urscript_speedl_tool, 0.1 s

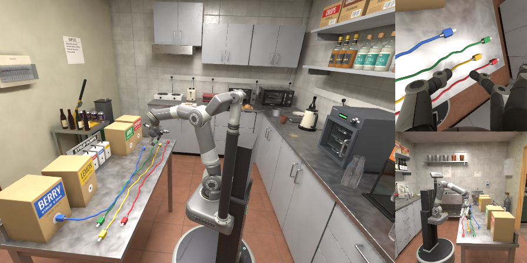R -303 628 1325, -10 89 45, 46 -36 81, 39, tips 0 -33 176, 30 125 157, 0 30 178, -30 125 157. Base. Camera 736, 2 37 93, 100 -4 0

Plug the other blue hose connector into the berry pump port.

speedl(in_tool([0.048, -0.040, 0.013, -0.28, 0.06, 1.14]), a=5)
rq_move(190)
set_thumb([0.000, 0.000, 0.000])
set_index([0.000, 0.000, 0.000])
set_middle([0.000, 0.000, 0.000])
set_ring([0.000, 0.000, 0.000])
set_base([0.000, 0.000, 0.00])
